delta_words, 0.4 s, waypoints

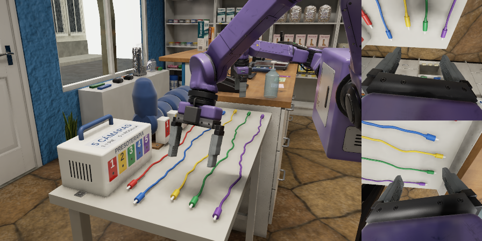R 280 293 1321, 5 99 12, -2 -12 99, 94. L 26 292 608, -18 94 -29, 85 0 -53, 94. Base. Camera 428, 0 32 95, 100 0 0

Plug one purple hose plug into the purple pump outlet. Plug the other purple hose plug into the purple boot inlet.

R right 25 down 5 away 5 tipaway 3 ccw 36 tipright 7 L right 0 B500500500
